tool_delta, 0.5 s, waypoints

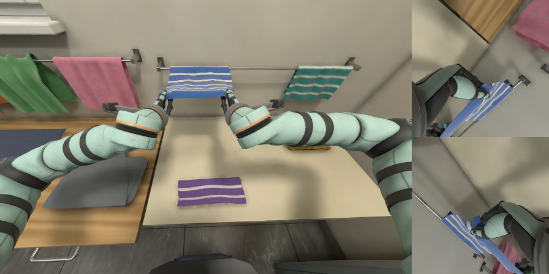R 70 233 389, -18 -28 94, -5 96 27, 0, tips 14 33 105, 18 42 105, 3 37 105. L -122 233 379, 8 -28 96, -3 -96 -27, 0, tips 13 -33 106, 17 -42 105, 1 -41 106. Base. Head -3 34. Camera 1272, 1 74 67, 100 -1 0

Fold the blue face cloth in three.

R501484479494500500501t501522491i498485493m502495497 L492516480505499499500t502475490i499514494m503509495 B501500500
